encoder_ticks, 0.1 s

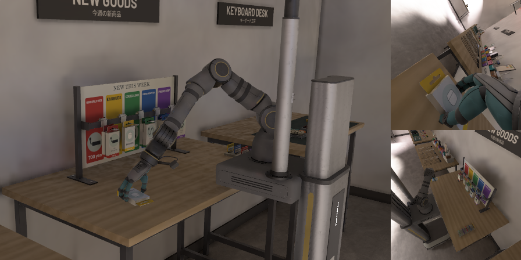R joints -37 47 35 97 -87 19 49, 291 484 73, 22 -6 -97, 17 98 -2, 52, tips 12 5 105, 18 70 105, 3 70 105. Torso joints 575. Base. Camera -687 1516 622, 57 -79 -22, -81 -59 3
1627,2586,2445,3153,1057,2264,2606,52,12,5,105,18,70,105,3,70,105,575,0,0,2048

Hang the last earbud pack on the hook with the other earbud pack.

1631,2547,2455,3181,1100,2348,2437,38,13,21,104,18,60,104,3,64,104,575,0,0,2048
